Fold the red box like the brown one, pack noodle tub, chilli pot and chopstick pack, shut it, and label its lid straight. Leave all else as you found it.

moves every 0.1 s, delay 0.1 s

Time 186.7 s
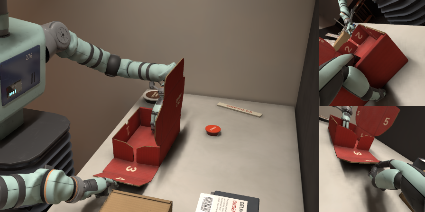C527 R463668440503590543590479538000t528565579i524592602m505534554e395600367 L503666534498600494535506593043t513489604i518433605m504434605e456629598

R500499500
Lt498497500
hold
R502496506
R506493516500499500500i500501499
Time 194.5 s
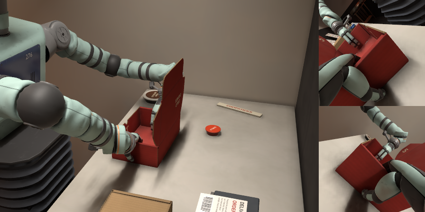C527 R483664484511596526535472590021t512524604i518558605m503558605e445580404 L502666534498600494535506593043t512489605i518433605m504433605e455629598

R499502499t502519494i499485496
Rt502520493i499485495
R499502498t503521493i500484495m500490497
Rt503522492i500483494 Lt499499500m499501500
R499503498
Rt503523491i499482494m501489496
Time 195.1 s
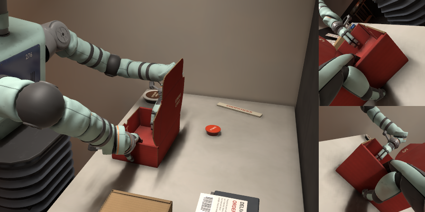C527 R483664484511596526535472590021t512525603i518558605m503559605e445580404 L502666534498600494535506593043t512489604i518433605m503433605e456629598

hold
Rt503525490i499480493m501488495
hold
R500502499500499500500t503526489i499479492m500487495 Lm500502500
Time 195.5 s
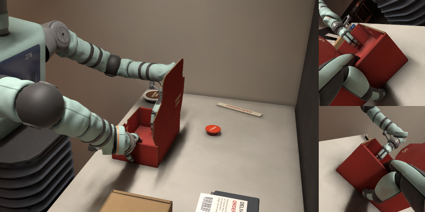C527 R483664484511596526535472590020t512525603i518558605m504559605e445580404 L502666534498600494535506593043t512489604i518433605m503433605e456629598

R502500497500497500500t504527488i499478492e508481519
R503498496
R503497497499499501500t504528487i499477491m500487495 Lt500499500
R500497499t504531486i499477491m500486495
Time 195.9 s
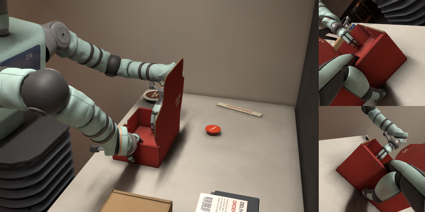C527 R485663482509596526532473591014t512526603i516553604m503554603e448574410 L503666534498600494535506593043t513489604i518433605m503433605e456629598

R499496500t504532485
Rt506533483i502479491
R500499501t506533482i503481491m501491497
R500500501t506533482
